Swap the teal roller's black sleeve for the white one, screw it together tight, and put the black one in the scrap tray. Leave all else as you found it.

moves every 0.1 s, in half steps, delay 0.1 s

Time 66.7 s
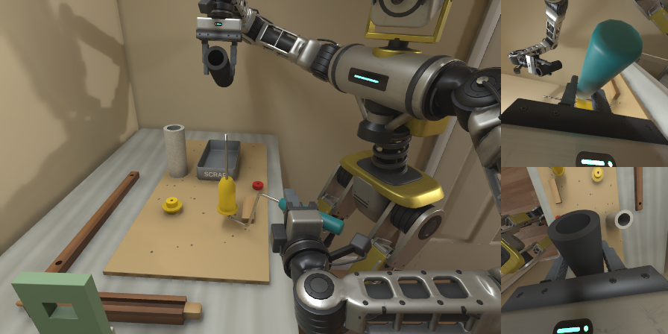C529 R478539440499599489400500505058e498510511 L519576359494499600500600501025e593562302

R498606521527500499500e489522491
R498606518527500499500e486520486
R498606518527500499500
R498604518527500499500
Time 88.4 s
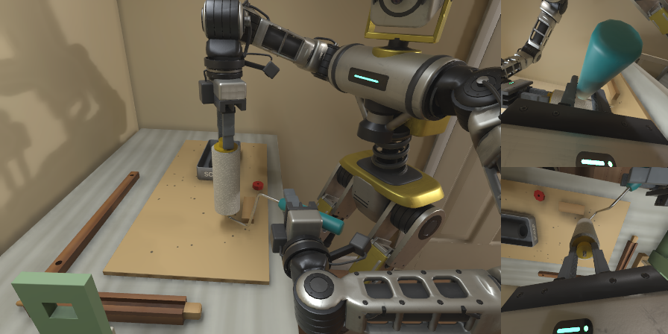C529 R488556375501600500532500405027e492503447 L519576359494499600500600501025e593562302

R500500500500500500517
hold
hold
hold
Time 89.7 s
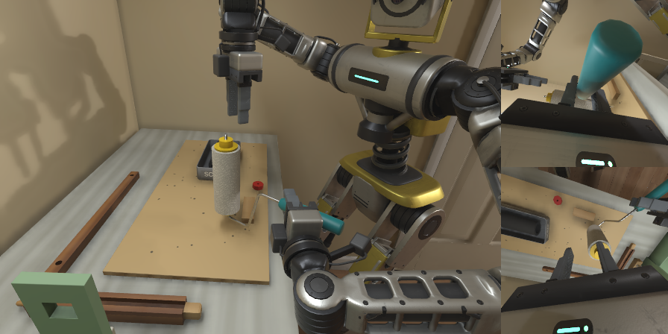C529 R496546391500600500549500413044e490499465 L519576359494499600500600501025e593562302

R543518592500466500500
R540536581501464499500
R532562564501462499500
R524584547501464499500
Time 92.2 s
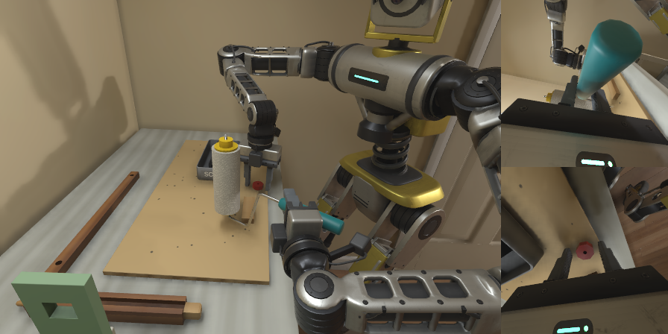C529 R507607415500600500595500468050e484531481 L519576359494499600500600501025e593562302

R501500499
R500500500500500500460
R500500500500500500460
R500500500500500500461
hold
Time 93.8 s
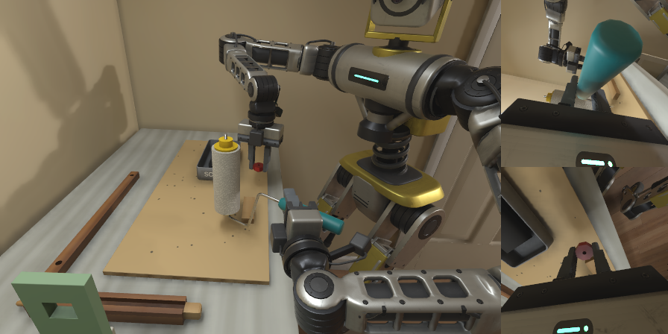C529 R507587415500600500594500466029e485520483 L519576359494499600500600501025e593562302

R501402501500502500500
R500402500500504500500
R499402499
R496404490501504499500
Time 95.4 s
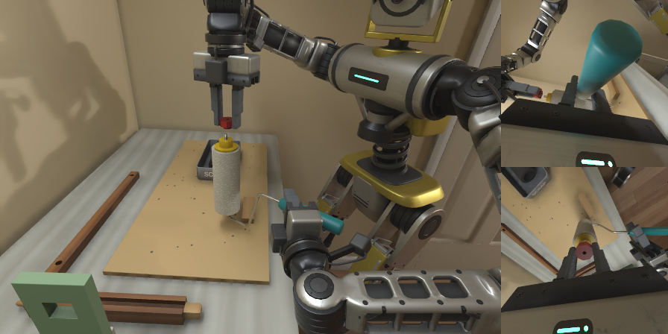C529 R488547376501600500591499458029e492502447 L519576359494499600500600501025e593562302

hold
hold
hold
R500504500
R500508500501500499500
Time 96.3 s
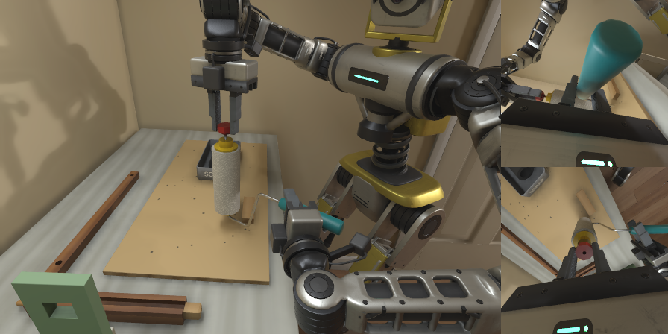C529 R488549375502600500591499458029e492504447 L519576359494499600500600501025e593562302

R500508500
R500508500
R500506500
R500506500
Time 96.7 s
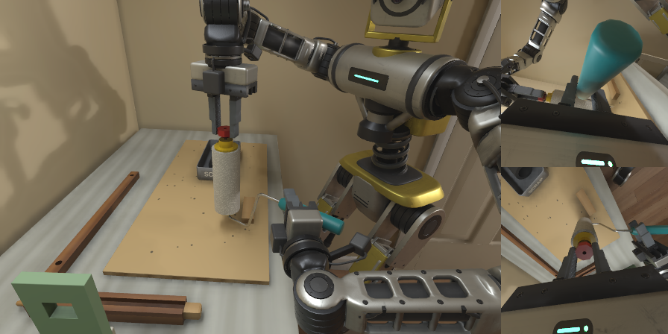C529 R488551375501600500591499458029e491504447 L519576359494499600500600501025e593562302

R500506500
hold
R501502501
hold
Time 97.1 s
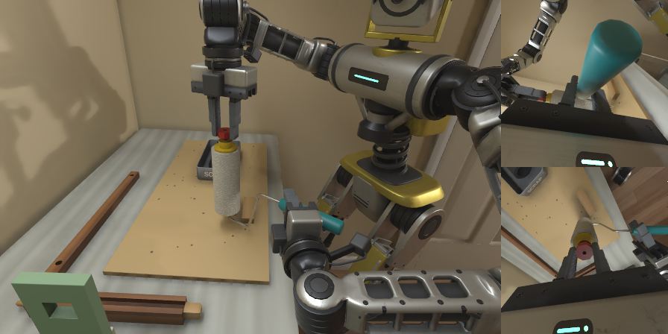C529 R488552375502600500591498458029e491505447 L519576359494500600501600500025e593562302

hold
R500502500503546500500
R500502500503592500500
R500502500503608500500e508480500
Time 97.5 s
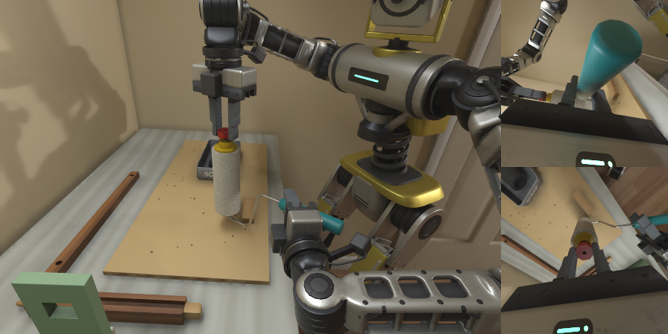C529 R488552375502600500571499430029e491504447 L519576359494500600501600501025e593562302

R500500500503610500500
R501500499501610501500
R501502499501610501500
R501502501503610500500
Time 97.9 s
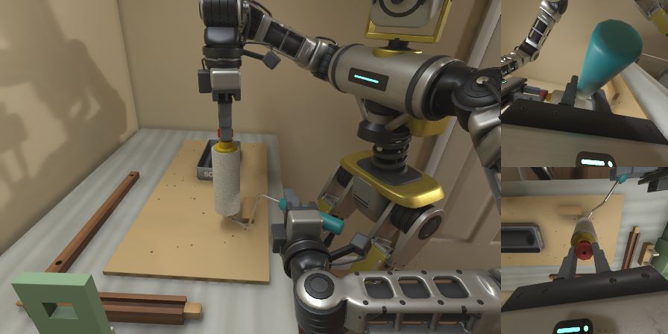C529 R488552375502600500496500400029e493500447 L519576359494500600501600500025e593562302

R501502501503610500500
R500502500503612500500e511478497
R501502499501610501500
R501502499503610503500
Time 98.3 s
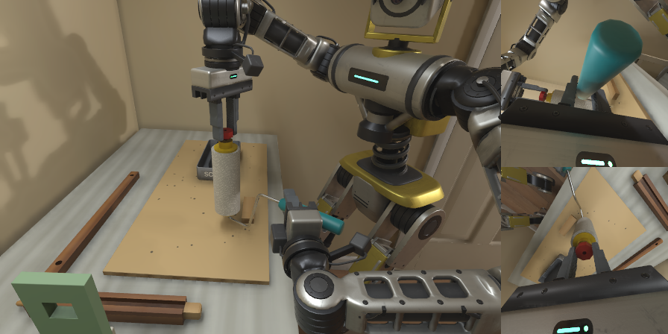C529 R488552375502600500423501436029e495496447 L519576359494500600501600500025e593562302

R501502499503610500500
R500502500503610500500
R500502500501610501500e516474496
R501502501503610503500
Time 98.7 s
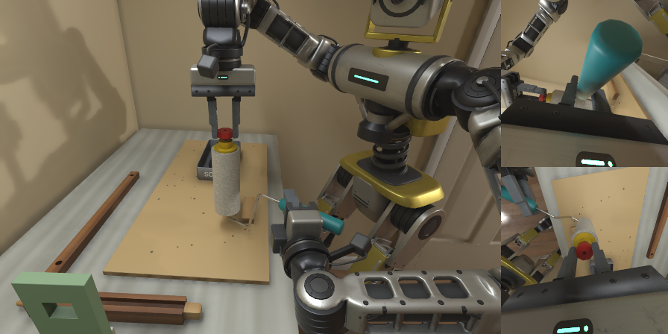C529 R487552375502600500401502515029e497492446 L519576359494500600501600500025e593562302

R503502500503610503500
R500502500504610501500
R500502500503610500500
R500502500503610503500
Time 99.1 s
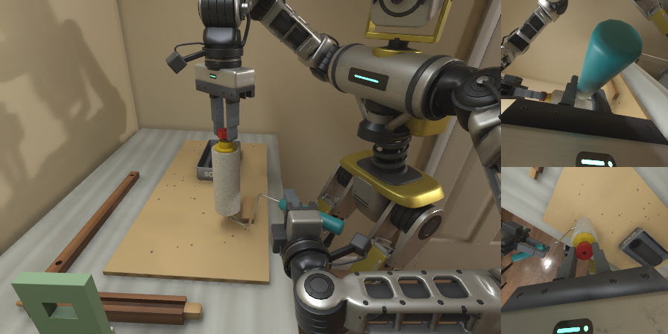C529 R488552375502600500445501583029e501487445 L519576359494500600501600501025e593562302

R500502500503610503500e524474490
R500502500504610501500
R500502500504610501500
R500502500503610503500
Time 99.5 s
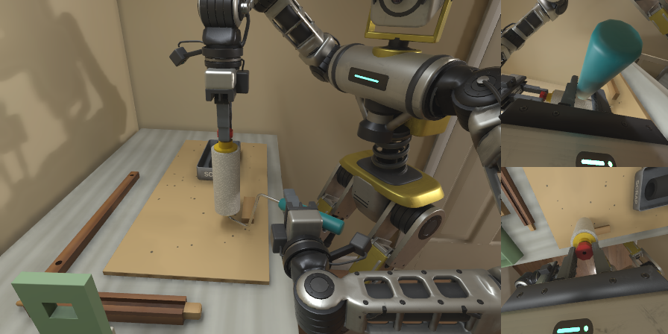C529 R488552375502600500525499597029e505483443 L519576359494499600501600501025e593562302

R500502500503610503500e513490493
R501502501504610501500e503500497
R500504500503602500510
R500502500501564501500
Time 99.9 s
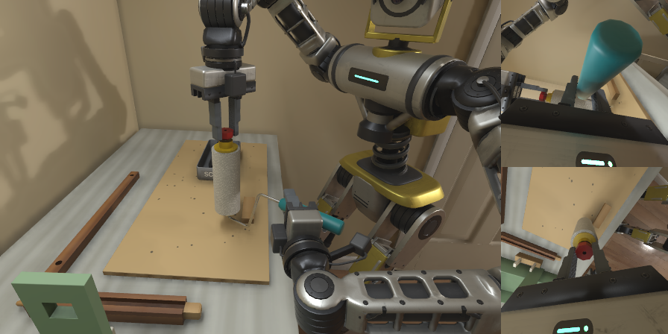C529 R488552375502600500588498548030e507481443 L519576359494500600501600501025e593562302

R500502500501522501500
hold
R500500500500492500500
R501498501500454500500
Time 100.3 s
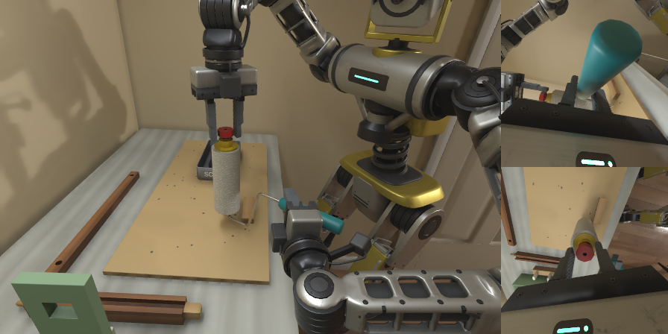C529 R488552375501600500591499541039e508481442 L519575359494499600500600501025e593562302

R501498501500412500500
R500500500499394499500
R499500499497390500500
R500500500497390500500
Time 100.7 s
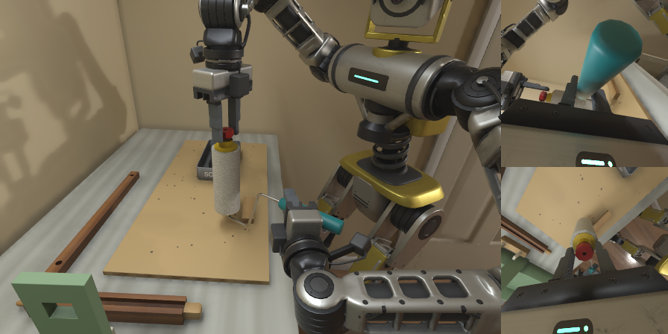C529 R488552375502600500540499592039e503485444 L519576359494499600500600501025e593562302

R501500501499390501500
R500500500499390501500
R500500500499390499500
R500500500499390499500
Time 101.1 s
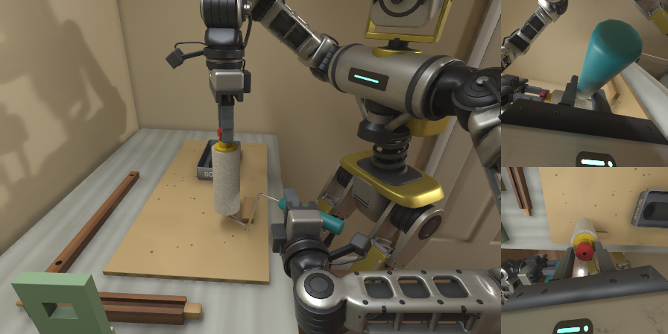C529 R488552375501600500458500591039e499490446 L519576359494499600500600501025e593562302

R500500500499390499500e489516503
R500500500499390501500
R500500500499390501500
R500500500499390499500
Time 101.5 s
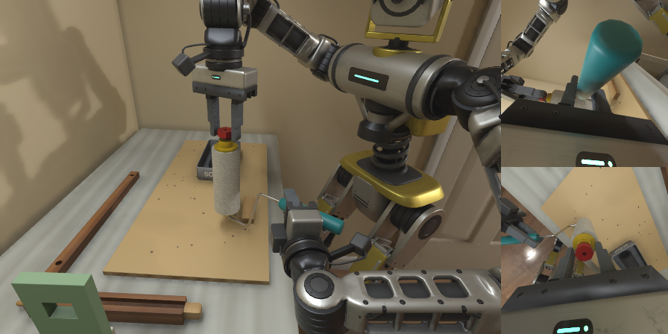C529 R488552375501600500404501529039e496494447 L519576359494499600500600501025e593562302

R500500500499390499500
R500500500497390500500
R500500500497390500500
R500500500500390500500e496512499
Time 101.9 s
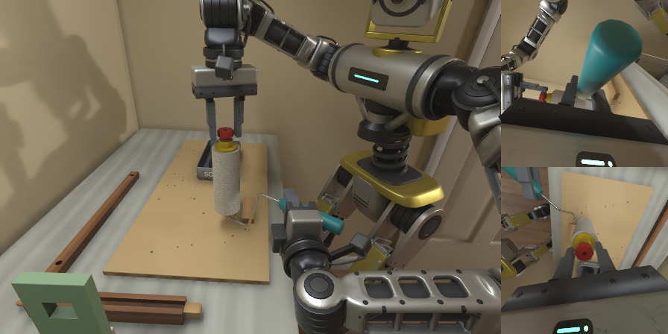C529 R488552375501600500414501449039e493499447 L519576359494499600500600501025e593562302

R500500500500390500500
R501500499499390499500
R500500500499390499500
R500500500497390500500
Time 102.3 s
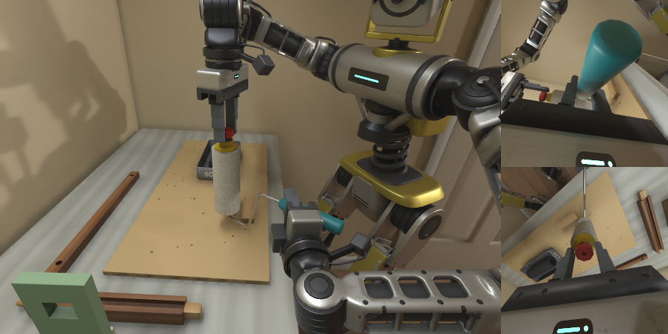C529 R488552375502600501481501402039e492503447 L519576359494499600500600501025e593562302

R501500501497390500500
R500500500500390500500e499508499
R500500500500390500500
R500500500499390499500
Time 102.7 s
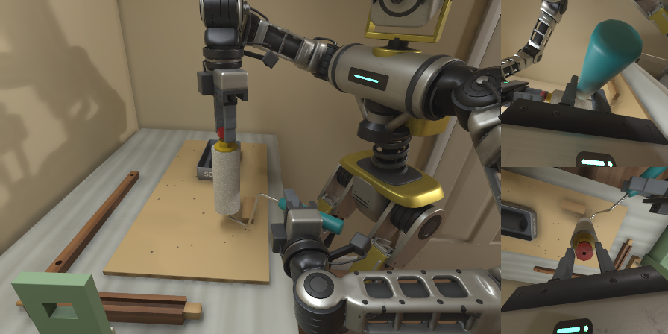C529 R488552375501600501560500420039e491505446 L519576359494499600500600501025e593562302

R500500500497398500500
R500500500499436501500
hold
R500500500500496500500
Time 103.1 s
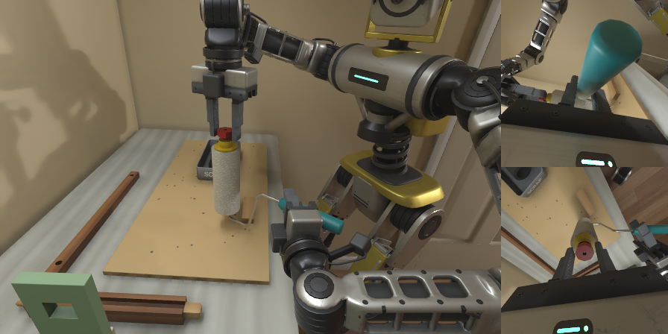C529 R488552375501600500591499458039e490507446 L519576359494499600500600501025e593562302

R500500500500500500461
hold
hold
hold
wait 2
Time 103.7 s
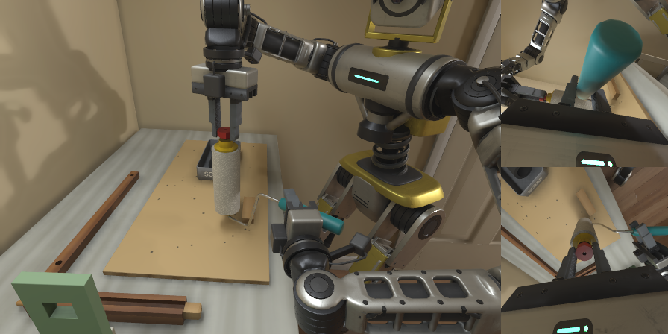C529 R488552375501600500591499458030e490507446 L519576359494499600500600501025e593562302

R500500500500546500500
R500500500501594499500
R500500500503610500500e506484500
R500500500501610501500
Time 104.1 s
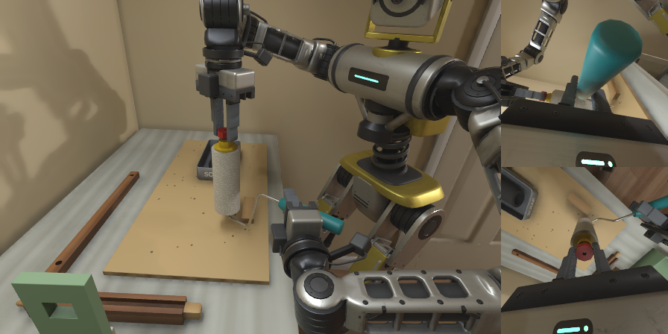C529 R488552375502600501555500416030e491505446 L519576359494499600501600501025e593562302

R500500500501610501500
R500500500501610501500
R500500500501610501500e507480501
R500500500500610500500
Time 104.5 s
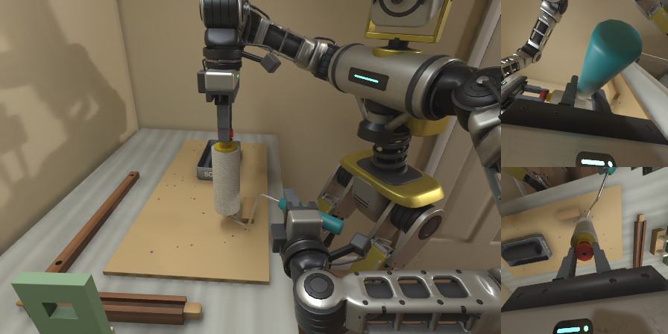C529 R488552375501600501475501403030e492502447 L519576359494499600500600501025e593562302

R500500500501610501500
R500500500501610501500
R500500500501610501500
R500500500501610501500e511478500
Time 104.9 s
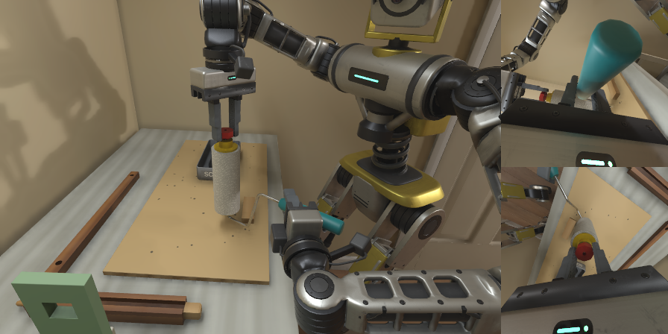C529 R488552375501600501411501454030e493499447 L519576359494499600500600501025e593562302

R500500500501610501500
R500500500501610501500
R500500500501610501500
R500500500501610501500
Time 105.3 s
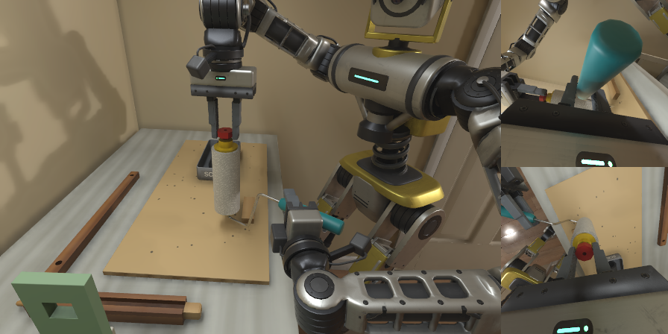C529 R488552375502600500406502535030e496495447 L519576359494499600500600501025e593562302

R500500500501610501500e516476496
R500500500501612501500
R500500500501612501500
R500500500503610500500
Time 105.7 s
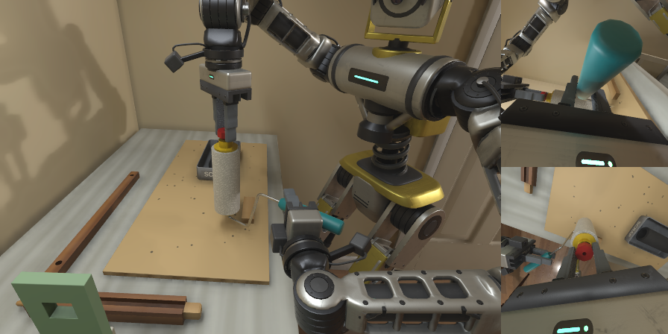C529 R488552375502600500464501593030e499490446 L519576359494499600501600501025e593562302

R500500500503610500500
R500500500503610500500
R500500500503610500500e524474490
R500500500503610500500
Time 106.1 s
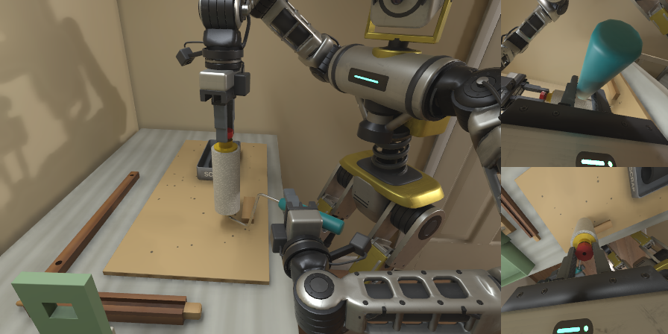C529 R488552375502600500545499589030e503485444 L519576359494499600501600501025e593562302

R501500501501610501500
R501500501501602501510
R500500500503564500509 L500498500500500503500
hold
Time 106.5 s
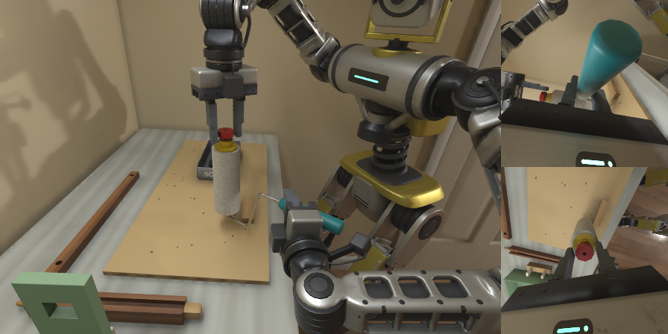C529 R488552375501600500591499540039e507481443 L519576359494500600500600500025e593562302

L500500500501500501500
R500500500500492500500
R500500500499454499500
R500500500497412500500 L500498500
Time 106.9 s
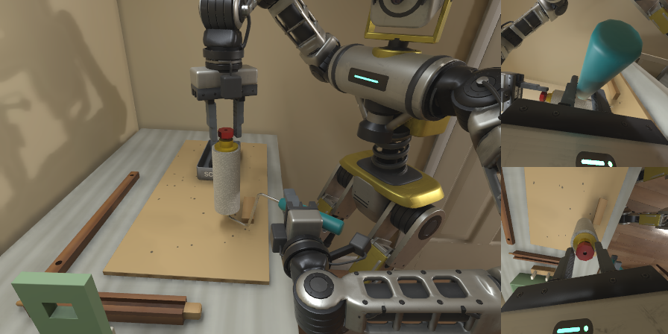C529 R488552375502600501585498552039e506482443 L519576359494499600500600501025e593562302

R501500501497394500500
R501500501500390500500
R500500500500390500500
R499500499497390500500
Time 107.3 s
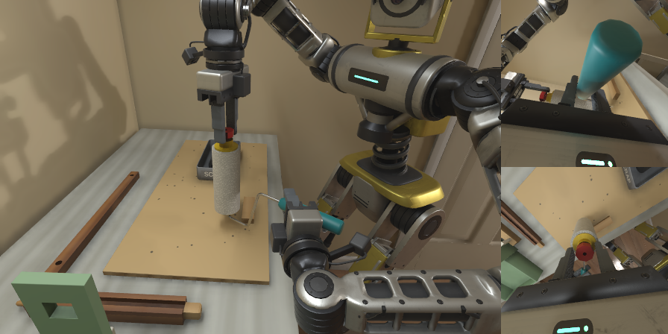C529 R488552375501600501520499598039e501487445 L519576359494499600500600501025e593562302

R500500500497390500500e484516507
R501500501499390499500
R500498500499390499500
R499500501497390500500
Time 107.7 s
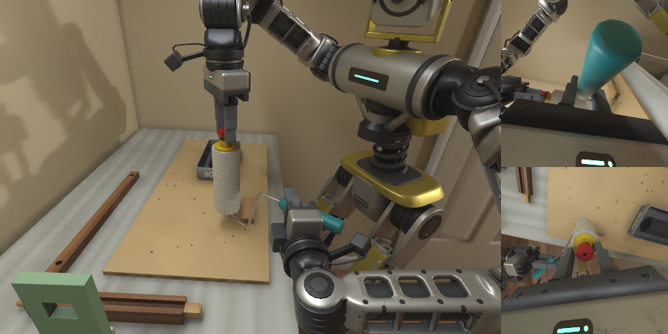C529 R488552375502600501440501580039e497492446 L519576359494499600500600501025e593562302

R500500500497390500500
R500500500499390501500
R500500500499390501500e493514501
R500500500499390499500
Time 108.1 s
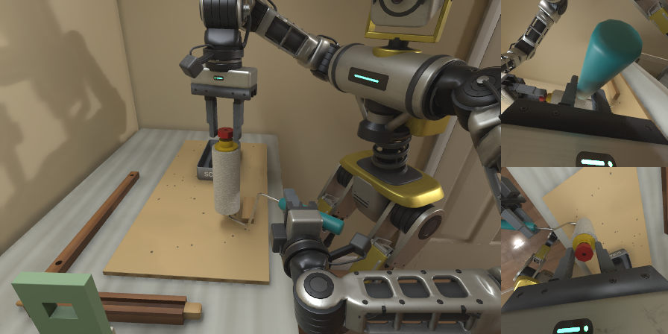C529 R488552375501600500400501509039e495496447 L519576359494499600500600501025e593562302

R500500500499390499500
R500500500497390500500
R501500499499390501500
R500500500500390500500e496512499
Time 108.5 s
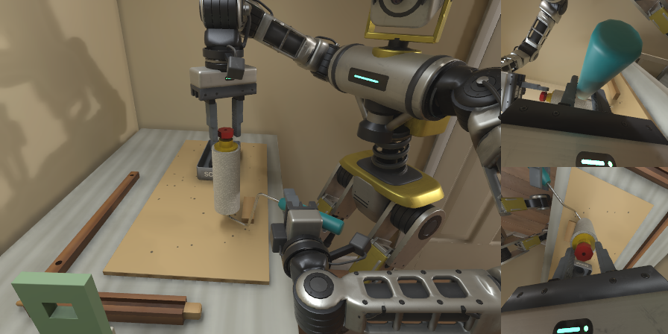C529 R488552375501600500427501432039e493500447 L519576359494499600500600501025e593562302

R500500500499390499500
R500500500499390499500
R500500500500390500500
R500500500499390501500
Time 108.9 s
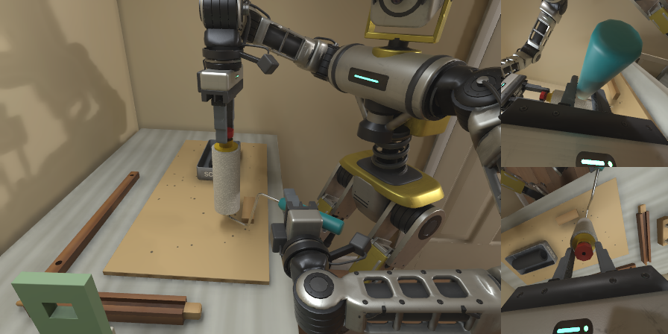C529 R487552375501600501501501400039e492504447 L519576359494499600500600501025e593562302

R503500500497390500500
R501500501499390499500e497508500
R500500500500390500500
R499500499499398501500
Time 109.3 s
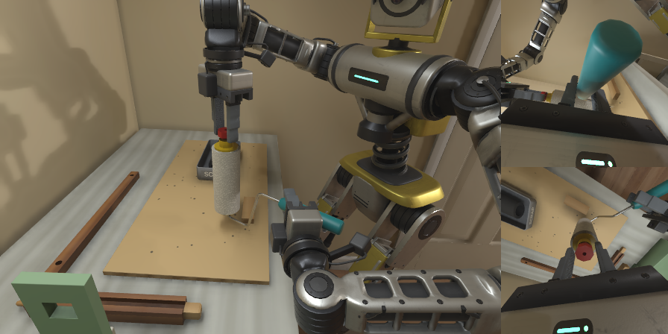C529 R488552375501600500575499434039e491506447 L519576359494499600500600501025e593562302

R500500500500436500500
R501500501500478500500
R500500500500496500500
R500500500500500500461
